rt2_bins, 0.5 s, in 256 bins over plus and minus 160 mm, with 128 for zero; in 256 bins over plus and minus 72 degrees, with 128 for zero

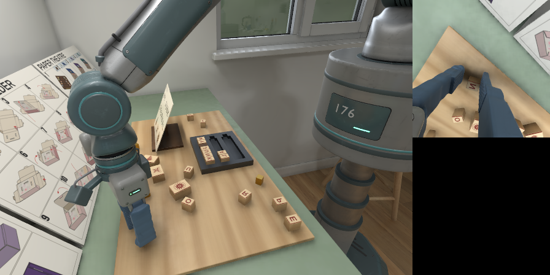R 744 -77 27, 0 1 -100, 10 -100 -1, 35. Base. Camera 768 242 381, -44 -74 -51, -84 53 -4

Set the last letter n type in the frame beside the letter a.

0 128 128 128 128 128 128 218 128 128 128
